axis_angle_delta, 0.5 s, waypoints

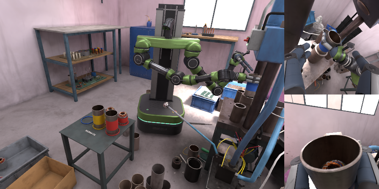R 445 628 746, 49 87 4, 86 -49 14, 30, tips 0 -25 143, 12 21 143, -12 22 143. L 290 581 794, 95 12 -30, 28 -79 55, 110, tips 0 64 146, 12 -63 147, -12 -63 147. Base. Camera 1541 -83 1119, -89 -7 -45, -10 99 4

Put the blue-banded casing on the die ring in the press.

right position: 0.6 0.1 -0.6; rotation: -0.29 0.96 0.00 7.2; gripper: 1.5; thumb: 0.0 2.9 -1.2; index: 0.0 -1.8 -0.5; middle: 0.0 -1.8 -0.5
left position: 0.0 -0.1 0.1; rotation: -0.28 -0.71 0.65 0.1; gripper: 11.0; thumb: 0.0 -0.1 0.0; index: 0.0 0.0 0.0; middle: 0.0 0.0 0.0
base: 0.0 0.0 0.0
